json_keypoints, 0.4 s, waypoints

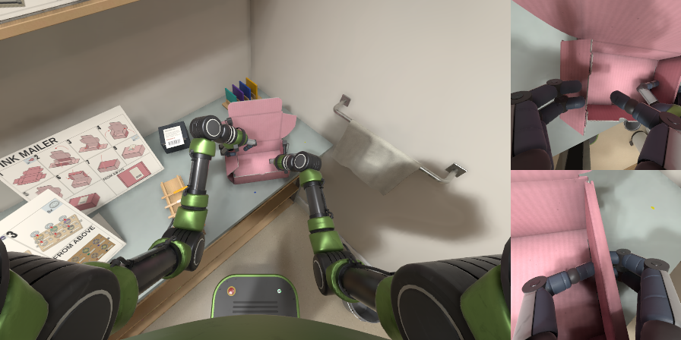R 654 -128 13, 66 -8 -75, 4 -99 14, 2, tips 0 -8 124, 12 11 131, -12 11 130. L 610 64 127, 27 -5 -96, 17 -98 10, 34, tips 0 28 130, 12 -26 130, -12 -21 129. Base. Head 0 58. Camera 102 -1 800, 53 0 -85, 0 -100 0
{"right": {"points": [574.9, -119.1, 102.6, 653.3, -117.5, 11.1, 654.2, -139.3, 14.2], "thumb": [0.0, -7.8, 124.4], "index": [11.5, 11.4, 130.7], "middle": [-11.5, 11.3, 130.3]}, "left": {"points": [577.5, 70.1, 241.9, 614.6, 37.4, 129.3, 605.7, 90.3, 123.9], "thumb": [0.0, 27.6, 129.8], "index": [11.5, -26.0, 130.2], "middle": [-11.5, -20.7, 129.2]}, "base": [0.0, 0.0, 0.000], "head": [-0.001, 1.012]}

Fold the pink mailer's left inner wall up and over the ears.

{"right": {"points": [574.0, -117.7, 99.3, 652.0, -116.8, 7.6, 652.9, -136.6, 10.4], "thumb": [0.0, 3.8, 116.3], "index": [11.5, -4.8, 121.3], "middle": [-11.5, -4.9, 120.9]}, "left": {"points": [577.9, 62.3, 241.7, 615.4, 28.0, 129.5, 606.1, 82.9, 123.6], "thumb": [0.0, 27.5, 130.0], "index": [11.5, -26.4, 130.3], "middle": [-11.5, -25.8, 130.4]}, "base": [0.0, -0.1, -0.001]}
